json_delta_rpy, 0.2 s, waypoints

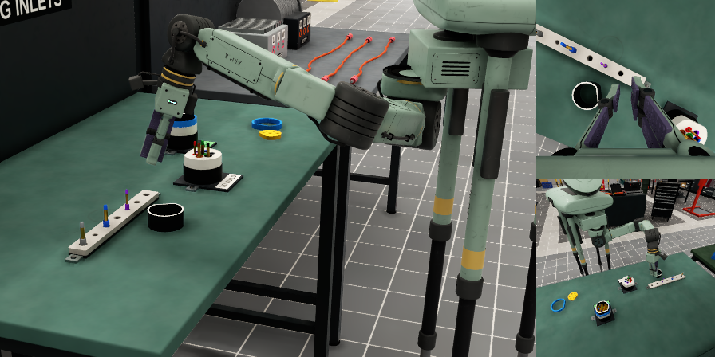R 748 117 963, 31 3 -95, 13 -99 1, 18. Base. Camera 546 1578 1460, -1 -94 -35, -100 1 2

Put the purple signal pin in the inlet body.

{"arm": {"position": {"x": 16.4, "y": 21.4, "z": -6.0}, "rotation": {"roll": 0.4, "pitch": 0.2, "yaw": 9.5}}}
